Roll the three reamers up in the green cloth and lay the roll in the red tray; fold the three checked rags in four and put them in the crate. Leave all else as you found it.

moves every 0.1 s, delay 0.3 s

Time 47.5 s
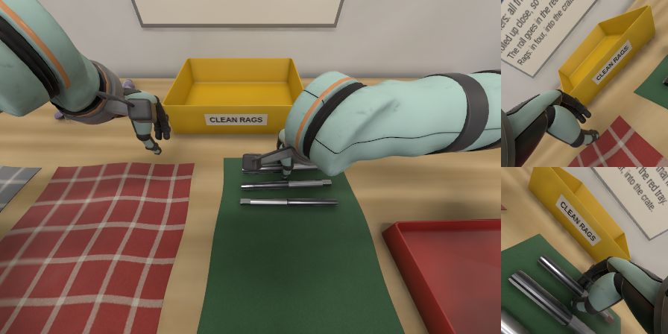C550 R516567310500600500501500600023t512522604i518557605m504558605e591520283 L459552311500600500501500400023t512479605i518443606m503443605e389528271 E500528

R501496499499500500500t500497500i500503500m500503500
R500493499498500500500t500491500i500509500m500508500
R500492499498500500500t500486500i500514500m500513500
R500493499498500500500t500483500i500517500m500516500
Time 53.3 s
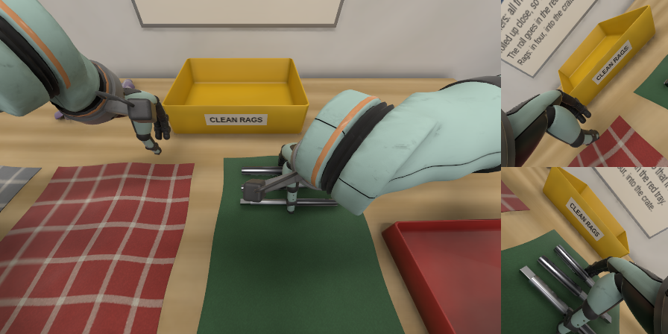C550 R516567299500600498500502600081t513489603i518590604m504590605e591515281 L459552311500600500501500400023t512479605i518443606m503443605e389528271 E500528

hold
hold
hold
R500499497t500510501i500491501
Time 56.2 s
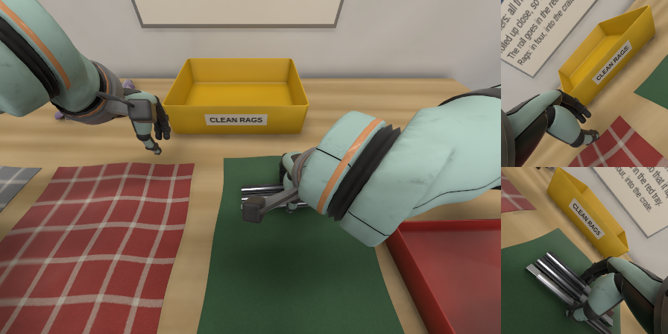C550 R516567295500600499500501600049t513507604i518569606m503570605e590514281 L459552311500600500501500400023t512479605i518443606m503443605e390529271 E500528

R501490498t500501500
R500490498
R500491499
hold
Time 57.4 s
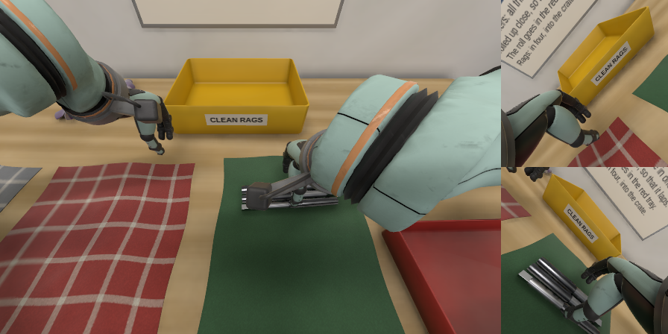C549 R518561296500600500500500600052t513507604i518572606m503572605e592511279 L462552311500600500501500400025t512479605i518442606m503442605e391529272 E500528

R520496510t500501500i500497500m500497500 L524505499
R519497510t500504500i500495500m500495500 L523506499501500500500
R519499511501500500500t500505500i500495500m500498500 L522507499
R518501512t501517496i500489497m500495498 L522508499
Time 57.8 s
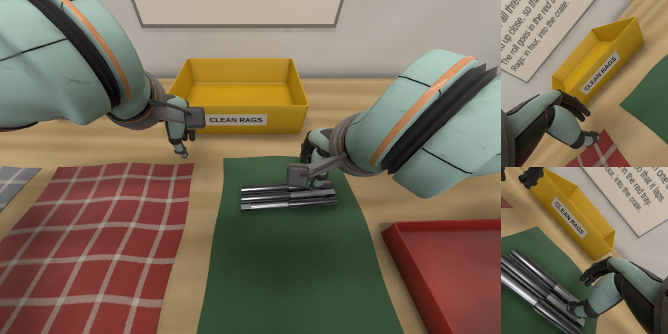C550 R526560301500600501499499600037t513516604i518565605m503565605e600514274 L472554312500600501501501400029t512481605i518440606m503439605e399528278 E500528

R517503511t500501500i500498500m500499500 L522510499e520511512
R517507511t499496501i500503501 L520512499501500499500
R516510511501500500500t499492502 L518513499
R512509509 L514512499
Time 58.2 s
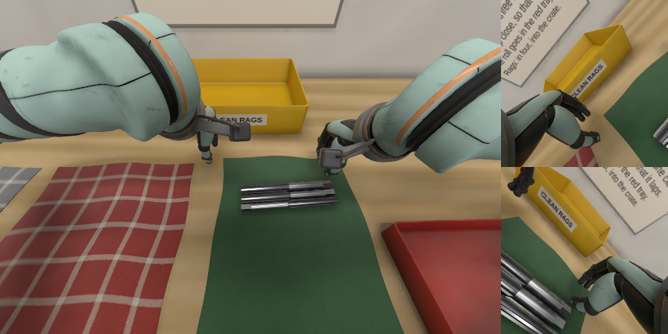C549 R535560306499600501499499600020t513526603i518556604m503560604e608518269 L482558312499600501501501400029t512481605i518440606m503439605e407528284 E500528

R508506506 L510508499501501500500
R504502503 L505504498
hold
hold
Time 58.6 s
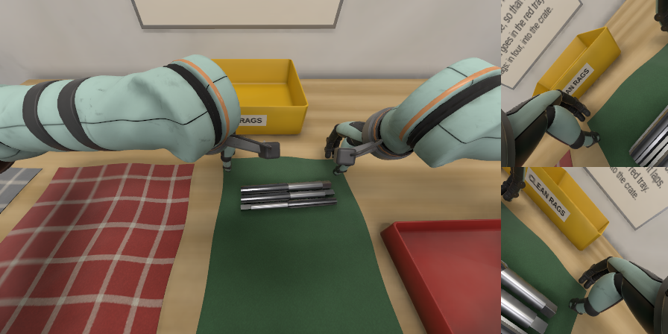C549 R540565311499600502499498600029t512519605i518561606m503561605e613522266 L489564312500600502501502400029t512482605i518440606m503439605e415532288 E500528

hold
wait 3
R498498499
hold
hold
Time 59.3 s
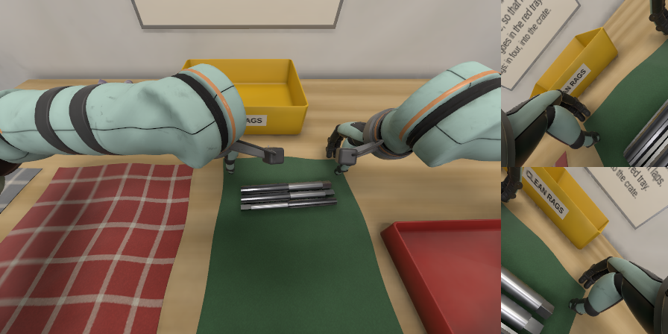C549 R542566312499600502499498600030t512518605i518561606m503561605e614523265 L490565312500600503500503400029t512482605i518440606m503439605e416533288 E500528

hold
R500501499 L500501499
R500503499 L500503499
R499504499 L499504499
R499503499 L499504500
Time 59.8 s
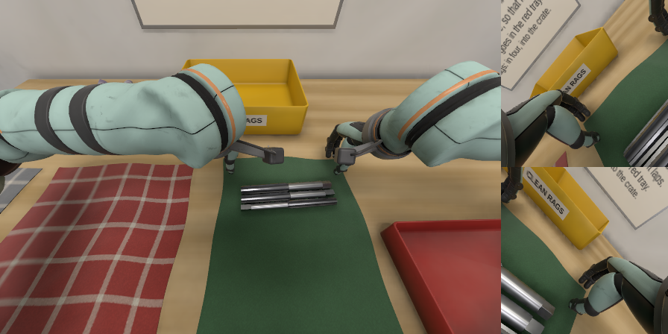C549 R541566312499600502499498600030t512518605i518561606m503561605e614523265 L490565312500600503500503400029t512482605i518440606m503439605e416533288 E500528

R499503500 L500504500
R500503500 L500503499
R500502499
Lt501501500
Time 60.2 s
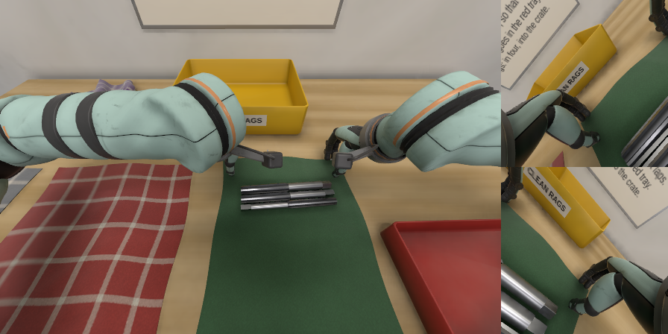C549 R541568312499600502499498600030t512518605i518561606m503561605e614524266 L490568313500600503500503400029t512482605i518440606m503439605e416534289 E500528

Rt500499500
hold
Rt500503500i500496500m500497500 Lt501497500i500504500m500503500
Rt500505500i500493500m500495500 Lt501495500i500506500m500505500
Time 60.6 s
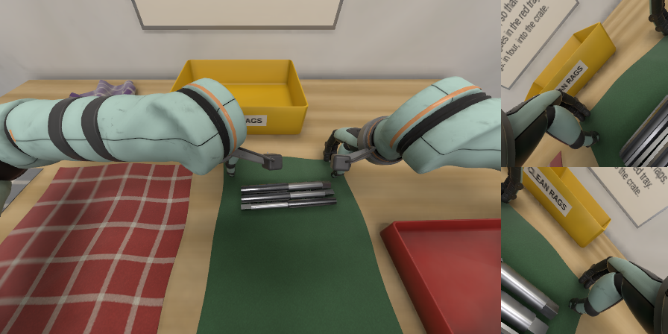C549 R542569313499600502499498600029t513519604i518561606m503561605e614525266 L490569313500600503500503400029t512481605i518440606m503439605e416535289 E500528

Rm500495500 Li500506500m500505500
Rt500505500i500493500m500495500 Lt500495500i500506500m500505500
Rt500505500i500493500m500495500 Lt500495500i500506500m500505500
Ri500493500m500495500 Lt500495500i500506500m500505500
Rt500505500i500493499m500495500 Lt500494500i500507500m500505500
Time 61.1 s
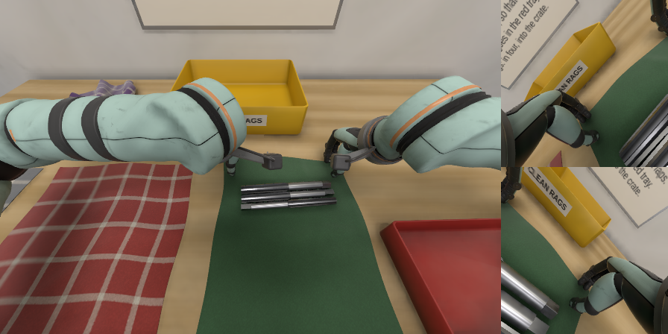C549 R541569313499600502499498600024t513520604i518556606m503557605e614525266 L490569313500600503500503400023t513479605i518444606m503443605e416535289 E500528

Rt500506500i500493499m500495500 Lt500494500i500507500m500505500
Rt500506500i500493499m500495500 Lt500493499i500507499m500505500
Rt500507500m500495500 L499501500t500493499i500508498m500505500
Rt500508499i500495499m500494500 Lt500493499i500506498m500506500
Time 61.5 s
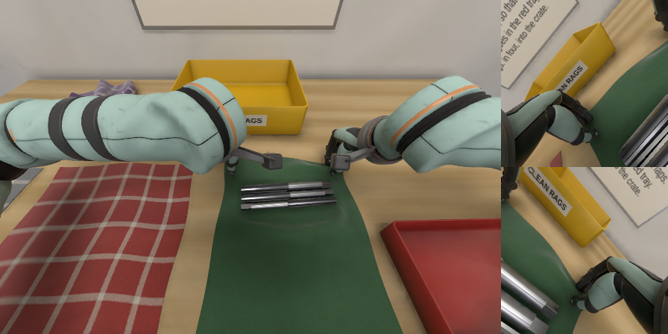C549 R541569313499600502499498600014t513524605i518548606m503551605e614525266 L490569313500600503500503400013t513476605i518451606m503448605e416535289 E500528

Rt500508499m500494500 Lm500506500
Rt500506499m500494499 Lt500494500m500506500
Rt500509498i499497499m500498499 Lt500493500m500505500
Rt501521493i498489495m501495497 Lt500492499
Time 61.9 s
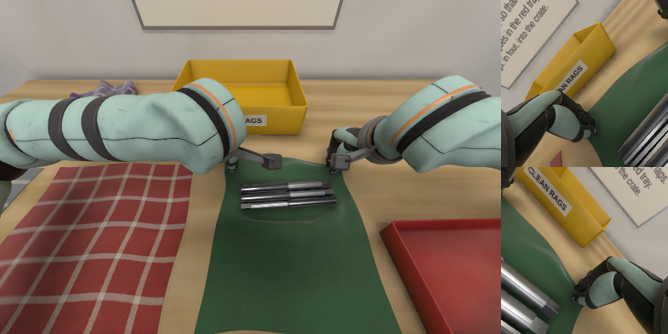C549 R541569313499600502499498600001t513529605i518541605m503544606e614525267 L490569313500600503500503400000t513470605i518460605m503455606e416535289 E500528

Rt503530486i497483491m501493495 Lt500490498
Rt503532484i496481489m501491495 Lt501484495i499505498m501504498
Ri495482490 Lt502475489i498512494m501507495
Lt503469484i497517491m501510494
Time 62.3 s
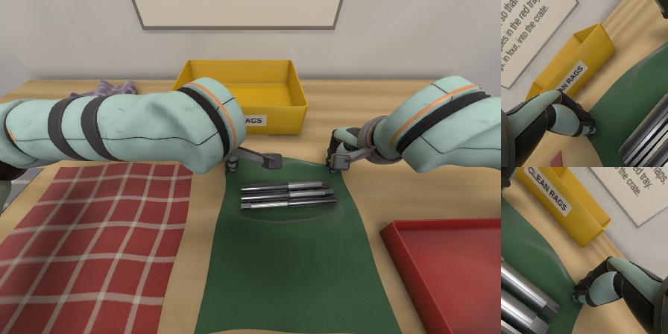C549 R541569313499600502499498600000t513531605i519540605m503540605e614525267 L490568313500600503500503400000t513469606i518460605m503462606e416535289 E500528

Lt504471484
Ri497481489 Lm500508495
hold
Lt505475486
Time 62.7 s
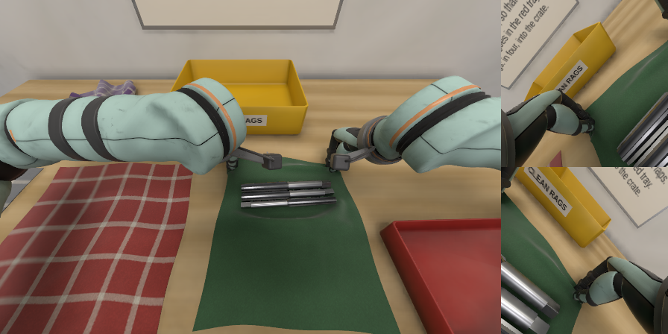C549 R541569313499600502499498600000t512532605i518540605m503539604e614525267 L490569313500600503500503400000t512463605i518459605m505464605e416535289 E500528

R500500499 L500499499
R500497499 L500496499
R500493498 L500492498
R500491498 L500490497
R500490497 L500490497
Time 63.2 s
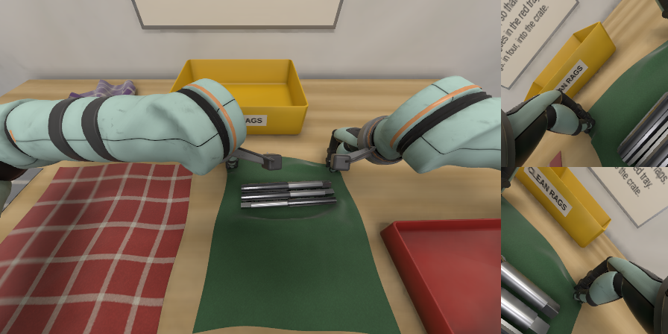C549 R541569312499600502499498600000t512533605i518540605m503539604e614525266 L490569313500600503500503400000t512460603i518460605m504464605e416535289 E500528

R499490497 L499490497
R499491498 L499491498t501503501i500498500m500495500
R500494499 L500494499
Lt501499500i499502499m500497500
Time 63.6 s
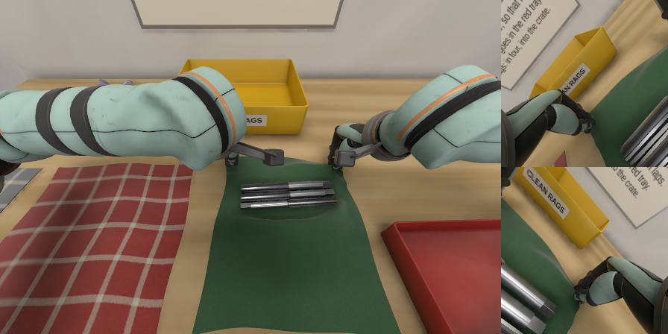C549 R542566312499600502499498600000t512533605i518540605m503539604e614523265 L490565312500600503500503400000t512460603i518460605m504463605e416532288 E500528

Lt502485494i498513495m500502499
R499498499 Lt502489495i498511496m500501499
L499499498t500498499i498504499m500498501
Lt500503500i498500500m500497501
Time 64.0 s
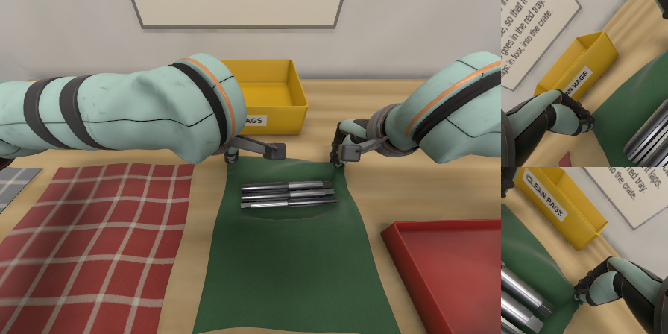C549 R542564311499600502499498600000t512533605i518540605m503539604e614522265 L490563312500600503500503400000t512461604i519456606m504461604e416530288 E500528

hold
Lm499497501
Lt500500499i500503499
hold
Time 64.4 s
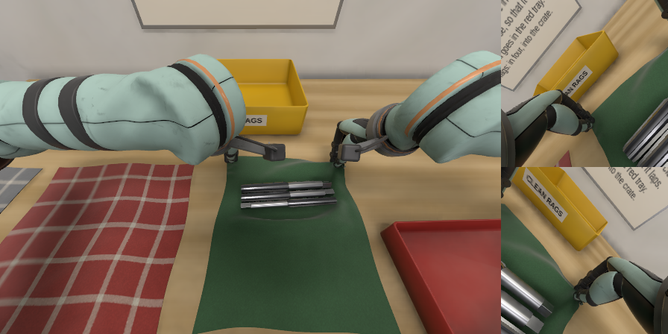C549 R541563311499600502499498600000t512533605i518540605m503539604e614522265 L490563312500600503500503400000t512460603i519456606m504461604e416530288 E500528

Lt500499499m499498501
Lt500500499i501501500m499497502
L501499499t499509501i502493502m498490503
L502499500t499523502i502480503m499478504
L502499500t500529502i500472501m498475502
L502500499t500523500i499478499m500480499
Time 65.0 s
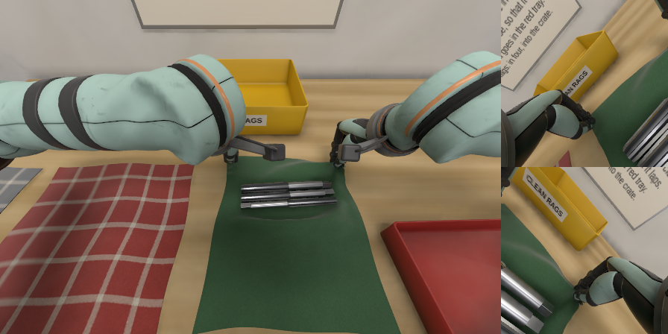C549 R541564311499600502499498600000t512533605i518540605m503539604e614522265 L490563312500600503500503400000t512462602i519458606m503460604e416530288 E500528

L502500499t501512499m502488498
L501500499i498494497
L500500499i499498498
L500500499m501500500
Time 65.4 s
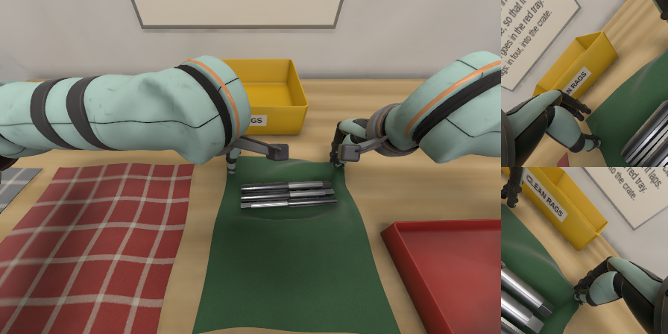C549 R541564311499600502499498600000t512533605i518540605m503539604e614522265 L491564312500600503500503400044t511490604i520433608m501433606e417530288 E500528

L500500499
L500500498t501499501i499501500e501508502
L500501498
hold
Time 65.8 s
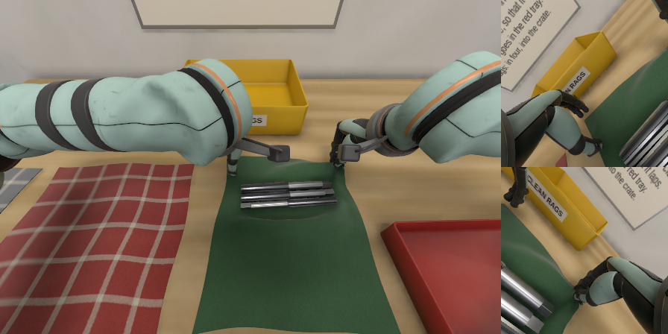C549 R541564311499600502499498600000t512533605i518540605m503539604e614522265 L492564312500600503500503400049t512492604i519430606m503430606e417531289 E500528

L499500499
L499501499
L499501499
L500501499
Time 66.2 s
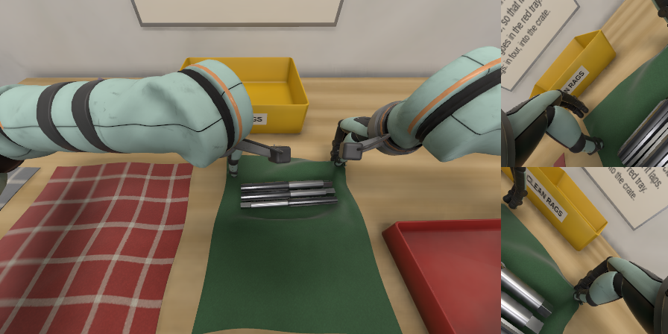C550 R541563311499600502499498600000t512533605i518540605m503539604e614522265 L492565312500600503500503400048t513491604i518431606m503430606e418532289 E500528

hold
hold
hold
L499501499
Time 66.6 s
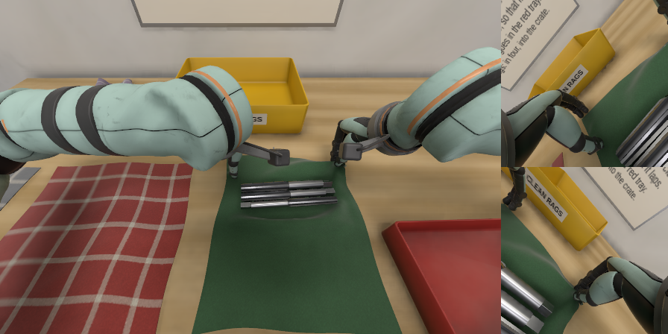C550 R541563311499600502499498600000t512533605i518540605m503539604e614522265 L492566312500600503500503400048t513491605i518431606m503430606e418533289 E500528

L499503499
L499504499
L500504499
hold
hold
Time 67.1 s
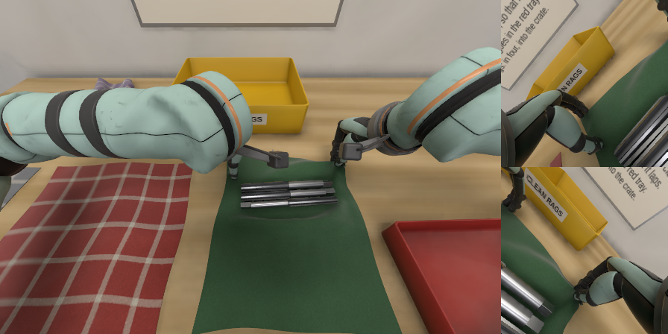C550 R541563311499600502499498600000t512533605i518540605m503539604e614522265 L492567312500600503500503400048t513491605i518431606m503430606e417533289 E500528

hold
L500500498t500495500i500504500m500506500
L499500496
L499500496i500505500m500506500
L500500497t501496500i500505500m500506500
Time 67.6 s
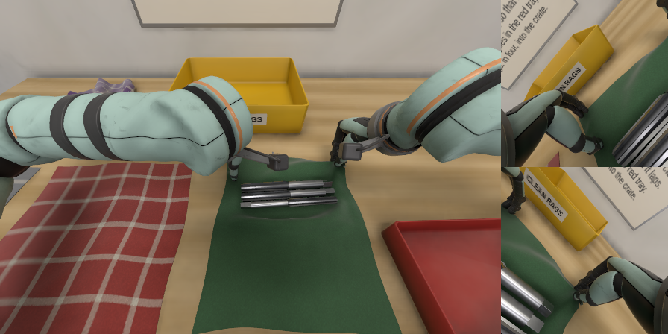C550 R541563311499600502499498600000t512533605i518540605m503539604e614522265 L492568312500600503500503400048t512491604i518431606m503430606e417534289 E500528

L500500497t500496500i500506500m500506500
L499500496t501496500i500506500m500506500
L499500496t501496500i500506500m500506500
L500500496t500496500i500506499m500506499
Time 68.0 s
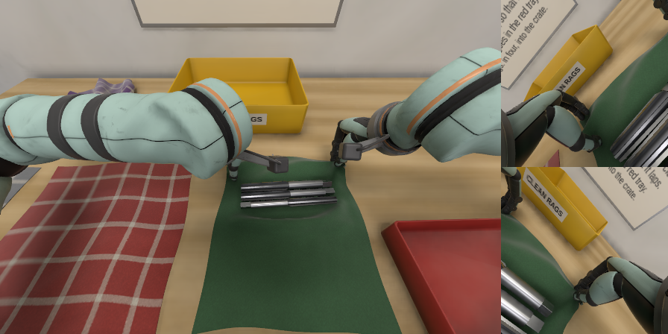C550 R541563311499600502499498600000t512533605i518540605m503539604e614522265 L492568311500600503500503400038t512487604i518435606m503436606e417534289 E500528

L500500496t500496500i500507499m500506499
L500500496t500496500i500506500m500506500
L499500496t501496500m500505500
L499500497t501496500i500504500m500505500
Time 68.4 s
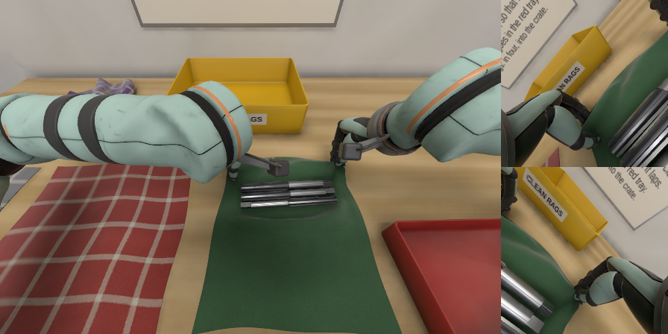C550 R541563311499600502499498600000t512533605i518540605m503539604e614522265 L492568310500600503500503400027t512483604i518443606m503444606e417533289 E500528

L500500497t500496500i500505500m500505500
L500500496t500496500i500505500m500505500
L499500496t500496500i500505500m500505500
L499500496t501496501i500506500m500505500
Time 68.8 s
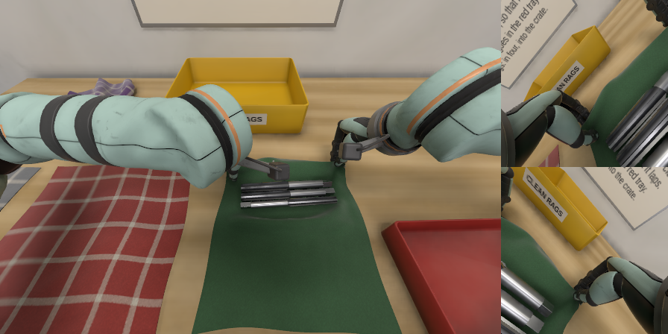C550 R541563311499600502499498600000t512533605i518540605m503539604e614522265 L492568308500600503500503400015t512478604i518449605m503451605e417532289 E500528

Lt500496500i500506499m500505500
Lt500495500i500505499m500505500
Lt500494500i500504499
Lt500494500
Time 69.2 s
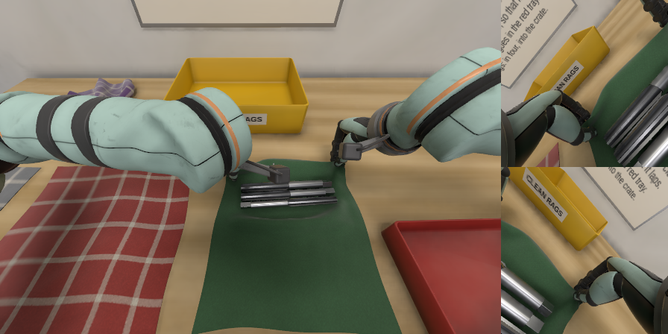C550 R541563311499600502499498600000t512533605i518540605m503539604e614522265 L492568307500600503500503400003t512473604i518456606m503458605e417532289 E500528

Lt500497499i500501499
Lt501486495i499508496m501505497
Lt503476490i498515493m501508495
Lt504468485i497518490m501510494
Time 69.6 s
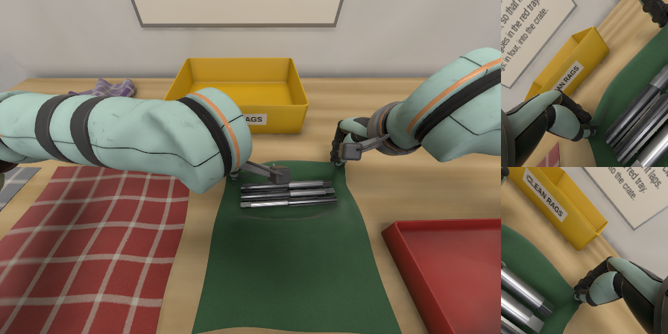C550 R541563311499600502499498600000t512533605i518540605m503539604e614522265 L492568307500600503500503400000t512471605i518459605m503461606e417531289 E500528

hold
hold
L500497499
L500493499
L499490499
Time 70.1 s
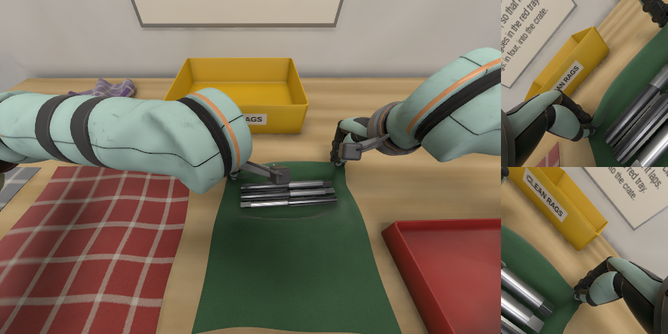C550 R541563311499600502499498600000t512533605i518540605m503539604e614522265 L492568307500600503500503400000t512470605i518461604m503462605e417531289 E500528

L499490499
L500490499
L500491499
L499494499
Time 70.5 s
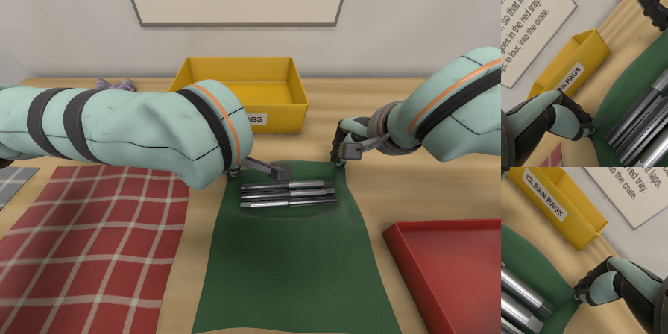C550 R541563311499600502499498600000t512533605i518540605m503539604e614522265 L492566307500600503500503400000t511468605i518461604m503462606e417529288 E500528

hold
hold
hold
hold
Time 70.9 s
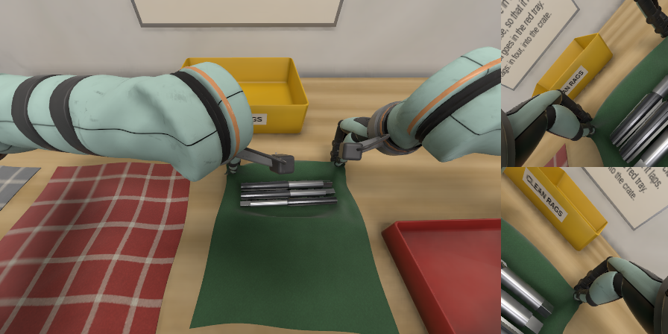C550 R541563311499600502499498600000t512533605i518540605m503539604e614522265 L492563307500600503500503400000t511468605i518461604m503462606e417527288 E500528

R499499501 L499498500 B499500500
R499499502 L499498502 B498499500
R498498502 L498498502 B497499500
R498498503 L498498503 B495499500
R497498504 L497499505e499510501 B494498499
R497498505 L497499505e499511501 B494497500
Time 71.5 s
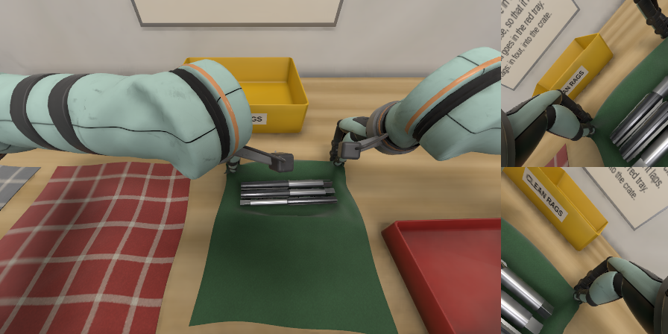C550 R541563311499600502499498600000t512533605i518540605m503539604e614522265 L492563307500600503500503400000t511468605i518461604m503462606e417527288 E500528

R498498507 L497498506e498508500 B493497500
R497499508 L497498508e498509500 B491497500
R496498508 L496498508 B490497500
R496497508 L496498508 B490497500
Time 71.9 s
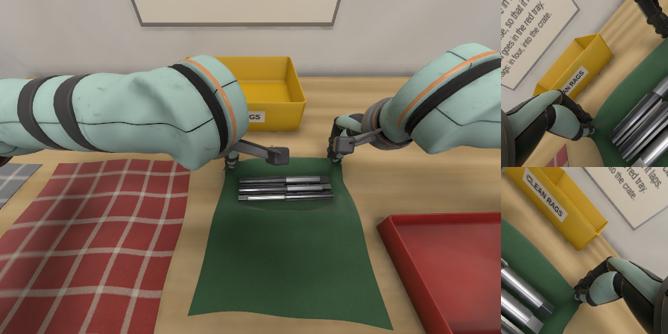C550 R540563314499600502499498600000t512533605i518540605m503539604e613523267 L491563310500600503500503400000t511468605i518461604m503462606e417530288 E500528

R495498510501500500500 L496499510 B489496500
R495499512 L495499512 B488496500
R496499511 L496499511 B487496500
R495498511 L495498511 B487495500
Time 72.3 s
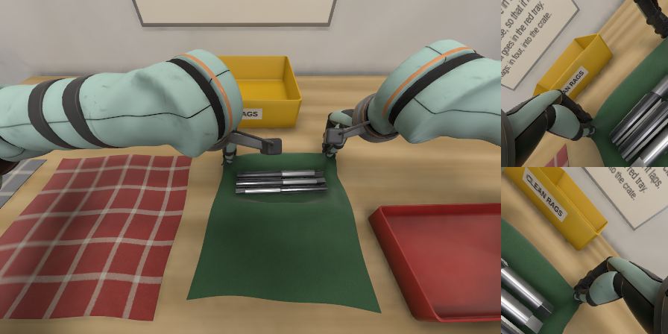C549 R539564318499600502499498600000t512533605i518540605m503539604e611524269 L489563314500600503500503400000t511468605i518461604m503462606e415533288 E500528

R495498512 L495497512 B486495500
R495498513 L495498514 B486495500
R494498513 L494499513 B485495500
R495498514 L494499513 B485495500
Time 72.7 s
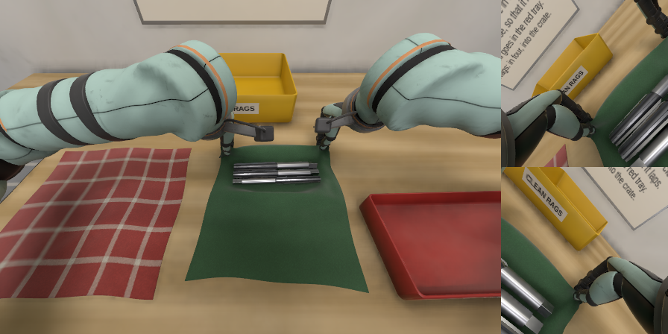C549 R537564324499600502499498600000t512533605i518540605m503539604e608525272 L487563320500600502500502400000t511468605i518461604m503462606e414535288 E500528

R495498513 L495498513e501512501 B485495499
R495498514 L495498514 B484495499
R494499515 L495498515 B484494500
R494498514 L494498514 B485494500
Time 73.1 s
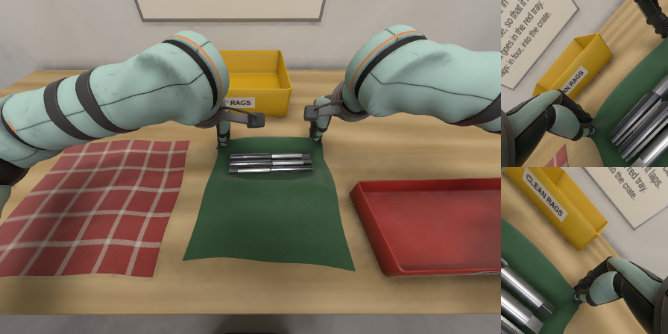C549 R535564330499600502499498600000t512533605i518540605m503539604e604526276 L485563326500600502500502400000t511468605i518461604m503462606e413538288 E500528

R495498514 L495498514 B485495500
R495498514 L495499514 B484495500
R494498513 L494499514 B484495500
R495498513 L495498512 B485495500
